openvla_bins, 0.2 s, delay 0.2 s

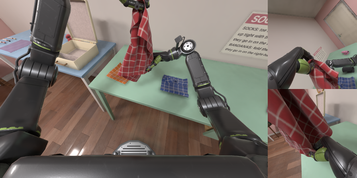R 78 -118 524, -59 77 22, -62 -62 48, 0, tips 16 45 124, 21 53 126, 4 53 127, -13 47 122, -27 49 110. L 28 -270 294, 69 33 64, -70 53 48, 0, tips 16 -49 120, 19 -61 126, 3 -55 124, -13 -52 122, -28 -54 109. Base. Head 0 52. Camera 719, 0 -61 -79

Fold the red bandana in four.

137 118 135 140 136 117 0 128 128 128 128 128 128 128 128 128 128 128 128 128 128 128 130 141 147 128 128 128 0 128 128 128 128 128 128 128 128 128 128 128 128 128 128 128 128 128 128 128 128
